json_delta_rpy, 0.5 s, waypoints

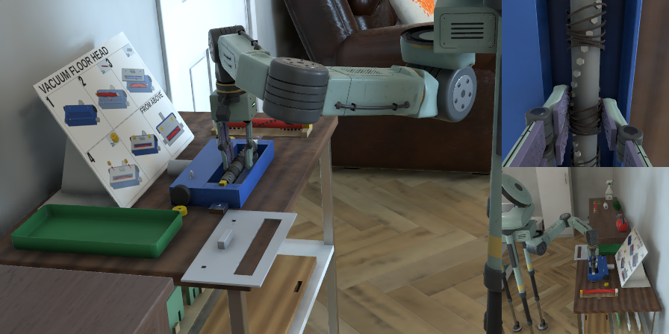R 631 -11 48, 0 0 -100, -100 0 0, 30. Base. Camera 123 1524 696, 28 -88 -38, -96 -27 -8

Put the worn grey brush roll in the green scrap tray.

{"arm": {"position": {"x": 6.6, "y": 34.1, "z": 65.0}, "rotation": {"roll": 0.0, "pitch": -0.2, "yaw": 10.2}, "grip": 0.00}, "base": {"forward": 0.0, "left": -0.1, "turn_left": 0.0}}
